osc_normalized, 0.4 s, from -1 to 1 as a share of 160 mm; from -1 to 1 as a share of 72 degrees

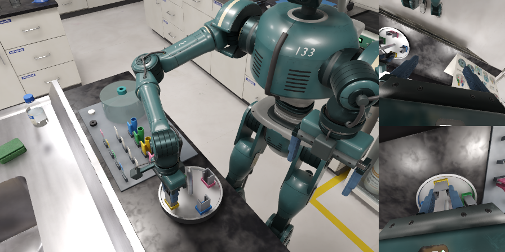R 486 -63 76, 0 0 -100, -15 -99 0, 33. L 334 249 325, 0 0 -100, 0 100 0, 110. Base. Camera 771 355 797, -49 -55 -67, -73 68 -3

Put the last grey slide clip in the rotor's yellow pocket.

[0.000, 0.004, -0.045, 0.000, 0.000, 0.000, 1.00, 0.000, 0.000, 0.000, 0.000, 0.000, 0.000, -1.00, 0.000, 0.000, 0.000]
